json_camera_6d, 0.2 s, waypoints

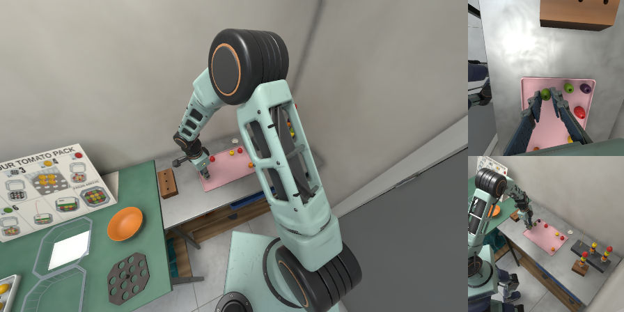R -142 89 760, 7 56 83, -67 -59 45, 23. Camera 716, 0 -61 -79
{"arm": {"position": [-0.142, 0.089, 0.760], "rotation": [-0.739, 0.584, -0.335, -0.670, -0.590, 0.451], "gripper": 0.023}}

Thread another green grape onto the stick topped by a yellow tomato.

{"arm": {"position": [-0.128, 0.057, 0.734], "rotation": [-0.739, 0.583, -0.337, -0.670, -0.588, 0.453], "gripper": 0.019}}
